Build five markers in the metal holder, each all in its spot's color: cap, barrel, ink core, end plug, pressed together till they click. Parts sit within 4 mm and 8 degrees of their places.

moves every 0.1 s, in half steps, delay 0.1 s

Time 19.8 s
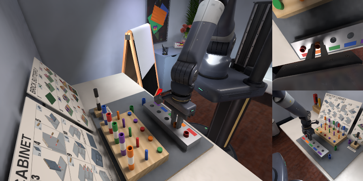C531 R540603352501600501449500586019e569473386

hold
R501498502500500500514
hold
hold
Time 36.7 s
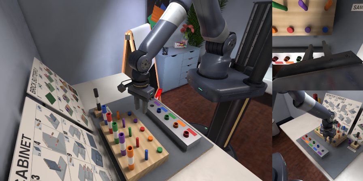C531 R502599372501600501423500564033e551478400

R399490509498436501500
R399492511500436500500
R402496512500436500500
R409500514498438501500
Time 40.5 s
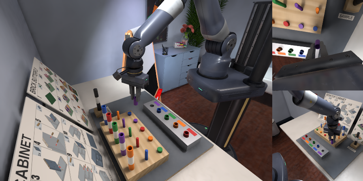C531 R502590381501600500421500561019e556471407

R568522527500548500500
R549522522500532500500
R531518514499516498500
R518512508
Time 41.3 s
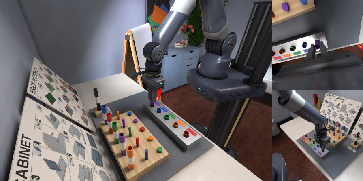C531 R519596388501600500449500586019e561467409

hold
R502502499
R502506499
R500510500
R501512502
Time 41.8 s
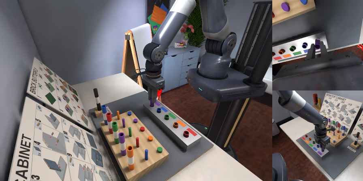C531 R519597387501600500449500586019e560467408

R501516502
R501518502
R501518502
R501516502
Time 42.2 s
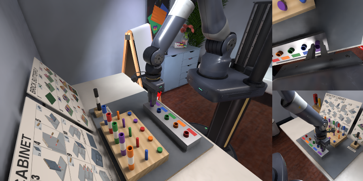C531 R519601387501600500449500586019e558469407

R503512501
R503508501
hold
R501500502
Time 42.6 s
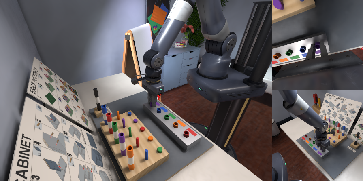C531 R519604387501600500449500586019e556471406

hold
hold
R501498502500500500514
hold
hold
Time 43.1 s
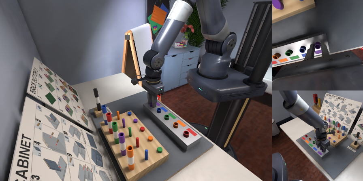C531 R519604388501600500449500586028e556471406

hold
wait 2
R490496491
R477490479
R460484462
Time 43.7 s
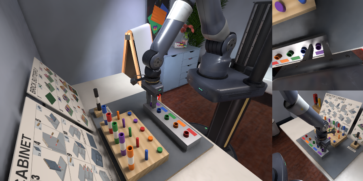C531 R518603386501600500449500586033e556471406

R444478449
R434472440
R432470436
R432470436
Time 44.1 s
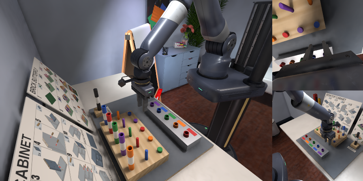C531 R505598374501600501449500586033e554475402

R432470436500500500500
R432468436
R433468438
R436472439
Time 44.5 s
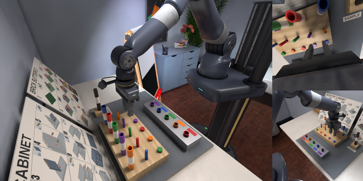C531 R490592360501600501449500586033e549483396

R442476443
R450486455500500500500
R462496468
R476504482
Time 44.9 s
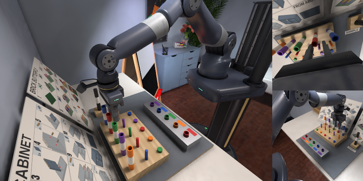C531 R478588348502600502449500586033e543494390

R486508492
hold
hold
hold
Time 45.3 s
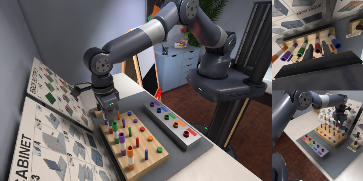C531 R475590346502600501449500586033e540500389

hold
R501498502498500501467
hold
R501498502499502503500
hold
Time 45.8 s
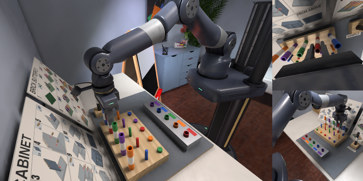C531 R475590346501600501449500586019e540500389

R503498501500500500500
hold
hold
hold
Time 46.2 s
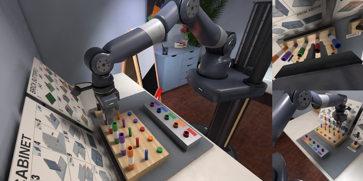C531 R475590346501600501450500587017e541500389

R501482502
R501462502
R503440503
R511428502
R532418500
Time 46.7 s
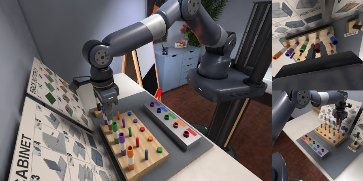C531 R475583346501600501450500587017e542496390

R557420497
R581436494
R598456494
R607474493
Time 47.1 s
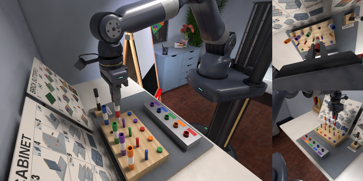C531 R486567345500600501450500587017e552482392

R609488492
R611500493
R609506494
R609512494
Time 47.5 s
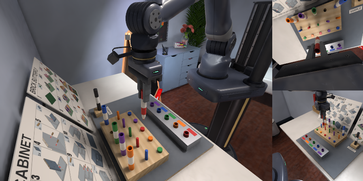C531 R510564343500600501450499586017e567469395

R607520493
R602526493
R594530494
R576532496
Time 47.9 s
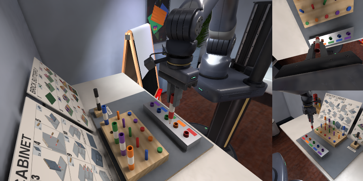C531 R533568341500600501450499587017e578463396

R557530497
R534526500500500500500
R515520501
R505512502
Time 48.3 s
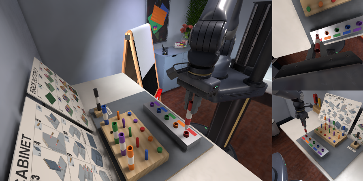C531 R546575341500600501450499587017e583462394

R501504502
R499500503
hold
hold
hold
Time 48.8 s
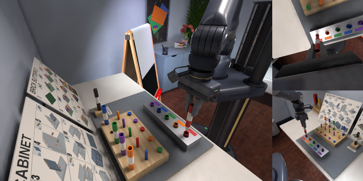C531 R547577341500600501450499587017e582463393

R501506502
R501512502502500499500
R501518502
R501522502
R501524504
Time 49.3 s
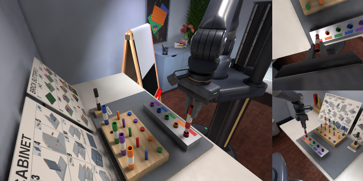C531 R547579340500600502450498587017e581464392

R501522504
R500526504500500500500
R501524504
R501528504
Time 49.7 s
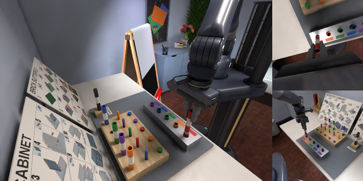C531 R547583340501600501450499587017e580465390

R501524504
R500518504
hold
R500502504
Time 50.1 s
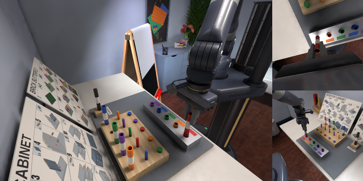C531 R547586340500600501450499586017e579466389

R501492504
R501490504
R501490502
hold
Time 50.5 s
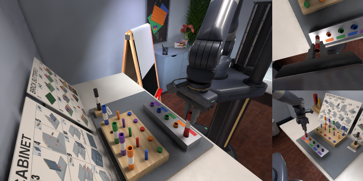C531 R547585341501600502450499587017e580466389

hold
hold
R501502502
R501506502500500500515
R501506502
